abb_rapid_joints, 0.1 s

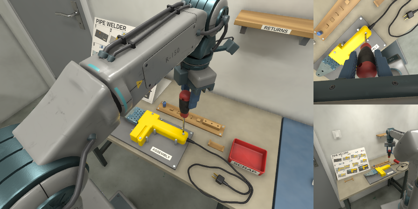R joints 44 10 47 79 -7 95 -152, 489 -34 225, 0 0 -100, -44 -90 0, 32. Torso joints 252. Camera 192 -193 567, 49 46 -74, 67 -74 -3
MoveAbsJ [43.7,9.5,46.6,78.5,-6.8,94.9,-152.1], vmax, fine, tool0;
g_MoveTo 32.2;
Set_torso [252.3];

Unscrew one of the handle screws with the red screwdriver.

MoveAbsJ [40.4,9.1,42.6,78.2,-5.9,95.2,-124.4], vmax, fine, tool0;
g_MoveTo 23.0;
